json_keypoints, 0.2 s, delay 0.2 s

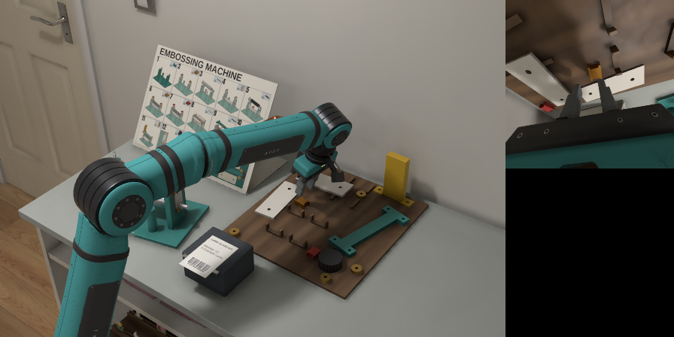R 713 -375 56, 15 27 -95, -88 48 0, 29. Base. Camera -660 -690 1117, 77 26 -58, 29 -96 -3
{"arm": {"points": [695.6, -407.8, 169.6, 735.0, -386.8, 55.5, 691.6, -363.2, 55.6]}, "base": [0.0, 0.0, 0.000]}

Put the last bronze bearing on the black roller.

{"arm": {"points": [681.5, -403.2, 163.7, 721.2, -382.8, 49.6, 678.3, -358.4, 49.7]}, "base": [0.1, 0.0, 0.000]}
